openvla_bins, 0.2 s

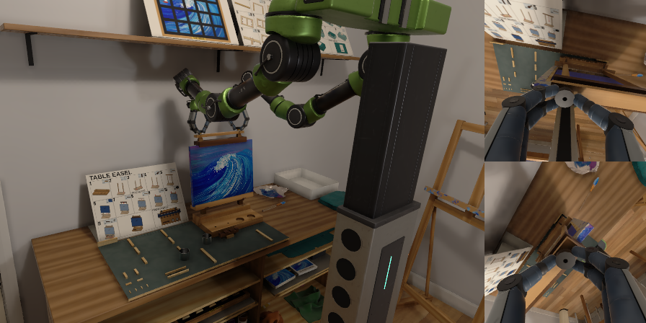R -19 -171 1622, 4 98 18, 99 -1 -17, 20, tips 0 -20 144, 12 18 146, -12 16 146. L -193 -143 1492, 1 98 18, 75 -13 65, 19, tips 0 20 143, 12 -17 145, -12 -16 146. Base. Camera 773, 6 -95 -29

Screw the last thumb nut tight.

128 128 128 128 130 130 45 128 124 129 128 132 129 128 132 129 128 128 128 128 130 128 43 128 135 130 128 122 130 128 123 130 128 128 128
